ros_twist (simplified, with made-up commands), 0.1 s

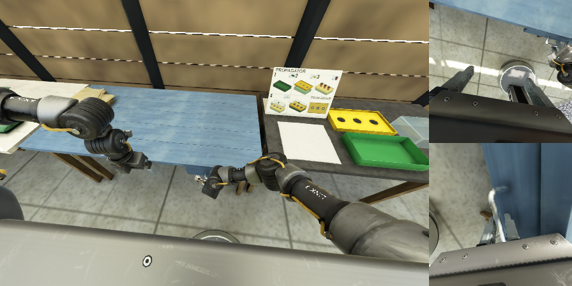R 485 35 707, 60 -2 -80, 80 -3 60, 20. L 366 327 991, 9 0 -100, -4 -100 0, 110. Base. Head 5 52. Camera 126 7 1512, 61 5 -79, 9 -100 0

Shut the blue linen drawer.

right_twist: {linear: {x: 0.000, y: 0.000, z: 0.000}, angular: {x: 0.00, y: 0.00, z: 0.00}}
right_gripper: {position: 0.029}
left_twist: {linear: {x: 0.000, y: 0.000, z: 0.000}, angular: {x: 0.00, y: 0.00, z: 0.00}}
left_gripper: {position: 0.110}
cmd_vel: {linear: {x: 0.000, y: 0.000}, angular: {z: 0.00}}
head: {pan: 0.00, tilt: 0.00}
